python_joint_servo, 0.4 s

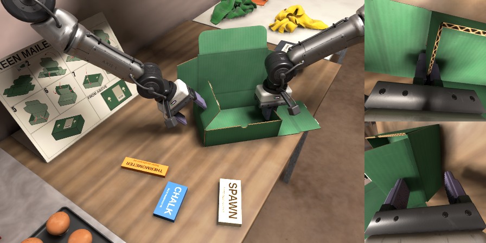R joints 41 52 -113 106 30 -7 -91, 237 -167 884, 5 67 -74, -6 -74 -67, 70. L joints 51 19 -126 96 38 -56 -78, 258 82 831, 0 0 -100, -8 -100 0, 3. Torso joints 587. Base. Camera 883 -360 1476, -71 18 -69, 26 97 -1
right.servo_j([0.708, 0.907, -1.973, 1.844, 0.525, -0.130, -1.596])
right.gripper.move(0.070)
left.servo_j([0.898, 0.336, -2.194, 1.683, 0.664, -0.985, -1.359])
left.gripper.move(0.003)
torso.move(0.587)
base.move(0.000, 0.000, 0.000)

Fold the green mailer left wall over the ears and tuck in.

right.servo_j([0.645, 0.807, -1.847, 1.904, 0.503, -0.578, -1.558])
left.servo_j([0.893, 0.331, -2.194, 1.674, 0.663, -0.981, -1.360])
left.gripper.move(0.000)
torso.move(0.586)
